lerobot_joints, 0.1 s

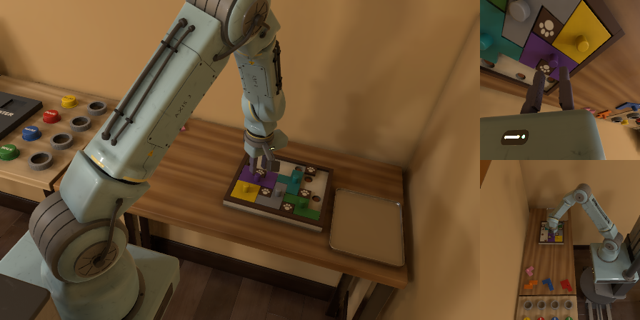R joints 33 38 13 115 -24 33 -66, 485 -184 75, 1 1 -100, -74 67 0, 24. Torso joints 525. Base. Camera -249 -307 726, 74 16 -65, 28 -96 7
{"j1.pos": 33.5, "j2.pos": 38.0, "j3.pos": 13.0, "j4.pos": 114.7, "j5.pos": -24.0, "j6.pos": 32.9, "j7.pos": -66.0, "grip.pos": 34, "t1.pos": 524.7, "forward.pos": 0.0, "left.pos": 0.0, "turn_left.pos": 0.0}

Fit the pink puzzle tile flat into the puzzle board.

{"j1.pos": 28.9, "j2.pos": 38.4, "j3.pos": 12.2, "j4.pos": 113.7, "j5.pos": -21.7, "j6.pos": 32.8, "j7.pos": -59.8, "grip.pos": 38, "t1.pos": 524.7, "forward.pos": 0.0, "left.pos": 0.2, "turn_left.pos": 0.0}
